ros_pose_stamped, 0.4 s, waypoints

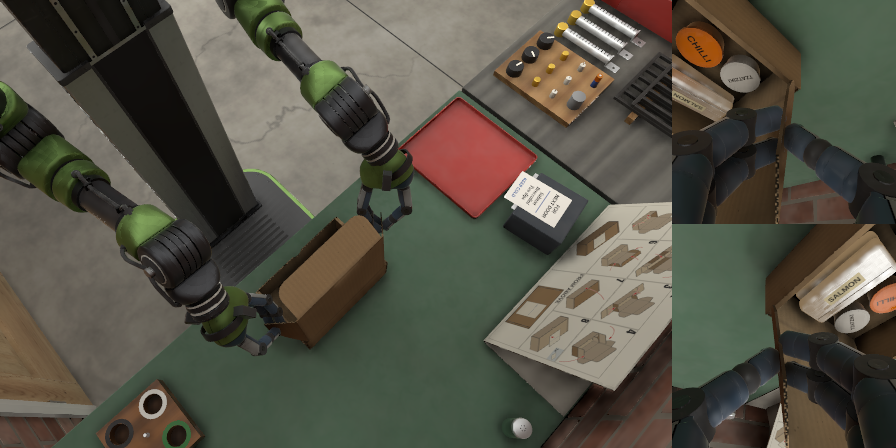R 495 -130 164, 31 36 -88, -75 66 1, 0, tips 0 -9 144, 12 5 145, -12 4 146. L 491 138 164, 31 -36 -88, 74 67 -1, 0, tips 0 7 144, 12 -7 146, -12 -6 145. Base. Camera 702 -137 989, -30 24 -92, 69 72 -4
right_pose: {position: {x: 0.4947, y: -0.1300, z: 0.1644}, orientation: {x: -0.399, y: 0.884, z: 0.105, w: 0.220}}
right_gripper: {position: 0.0000}
right_thumb: {thumb_x: 0.0000, thumb_y: -0.0094, thumb_z: 0.1442}
right_index: {index_x: 0.0115, index_y: 0.0051, index_z: 0.1450}
right_middle: {middle_x: -0.0115, middle_y: 0.0038, middle_z: 0.1460}
left_pose: {position: {x: 0.4914, y: 0.1379, z: 0.1639}, orientation: {x: 0.391, y: 0.887, z: -0.103, w: 0.222}}
left_gripper: {position: 0.0000}
left_thumb: {thumb_x: 0.0000, thumb_y: 0.0068, thumb_z: 0.1439}
left_index: {index_x: 0.0115, index_y: -0.0074, index_z: 0.1460}
left_middle: {middle_x: -0.0115, middle_y: -0.0065, middle_z: 0.1455}
base: {forward: 0.0000, left: 0.0000, turn_left: 0.000}

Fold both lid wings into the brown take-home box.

right_pose: {position: {x: 0.4771, y: -0.1046, z: 0.1610}, orientation: {x: -0.090, y: 0.948, z: 0.131, w: 0.275}}
right_thumb: {thumb_x: 0.0000, thumb_y: 0.0016, thumb_z: 0.1397}
right_index: {index_x: 0.0115, index_y: -0.0051, index_z: 0.1409}
right_middle: {middle_x: -0.0115, middle_y: -0.0066, middle_z: 0.1408}
left_pose: {position: {x: 0.4739, y: 0.1126, z: 0.1600}, orientation: {x: 0.082, y: 0.950, z: -0.129, w: 0.272}}
left_gripper: {position: 0.0006}
left_thumb: {thumb_x: 0.0000, thumb_y: -0.0042, thumb_z: 0.1389}
left_index: {index_x: 0.0115, index_y: 0.0030, index_z: 0.1415}
left_middle: {middle_x: -0.0115, middle_y: 0.0024, middle_z: 0.1411}
